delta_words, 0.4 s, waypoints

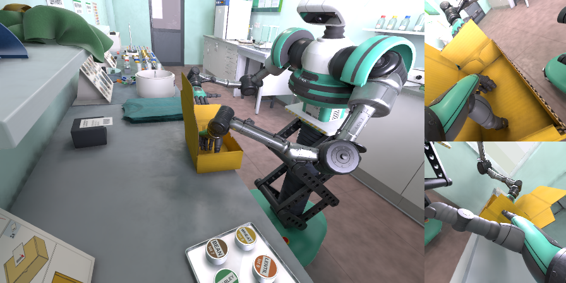R -23 399 949, 8 94 -32, 25 -33 -91, 96, tips 122 1 32, 26 142 100, 4 152 103, -18 145 97, -39 122 87. L 30 447 678, -3 100 0, 27 1 -96, 77, tips 15 -1 125, 21 -93 125, 4 -93 125, -12 -94 122, -28 -93 108. Base. Camera 1244, 3 50 87, 100 -7 0

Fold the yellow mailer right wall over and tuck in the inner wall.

R left 3 down 3 tipaway 0t500500500i500501498m500500499r500500500l500501499 L right 1 down 14 near 1 tipright 1 open 4t499499499i500500500m499488501r500500500l501499500 B500500500
